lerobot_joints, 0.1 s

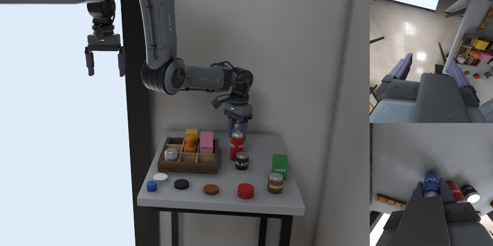R joints 4 -2 32 80 28 -82 -8, 371 -461 56, 0 0 -100, -78 -62 0, 41. L joints 111 -8 -130 114 -43 4 -154, 320 -21 288, 0 0 -100, 0 -100 0, 94. Torso joints 653. Base. Camera -831 -408 555, 93 10 -35, 11 -99 0
{"right_j1.pos": 4.4, "right_j2.pos": -1.7, "right_j3.pos": 31.9, "right_j4.pos": 80.3, "right_j5.pos": 27.7, "right_j6.pos": -82.1, "right_j7.pos": -7.6, "right_grip.pos": 44, "left_j1.pos": 111.3, "left_j2.pos": -7.9, "left_j3.pos": -129.9, "left_j4.pos": 113.7, "left_j5.pos": -43.2, "left_j6.pos": 4.2, "left_j7.pos": -154.3, "left_grip.pos": 100, "t1.pos": 653.3, "forward.pos": 0.0, "left.pos": 0.0, "turn_left.pos": 0.0}

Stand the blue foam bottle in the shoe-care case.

{"right_j1.pos": 3.7, "right_j2.pos": -1.3, "right_j3.pos": 30.9, "right_j4.pos": 82.2, "right_j5.pos": 28.3, "right_j6.pos": -84.0, "right_j7.pos": -7.4, "right_grip.pos": 39, "left_j1.pos": 111.3, "left_j2.pos": -7.9, "left_j3.pos": -129.9, "left_j4.pos": 113.7, "left_j5.pos": -43.2, "left_j6.pos": 4.2, "left_j7.pos": -154.3, "left_grip.pos": 100, "t1.pos": 653.3, "forward.pos": 0.0, "left.pos": 0.2, "turn_left.pos": 0.0}
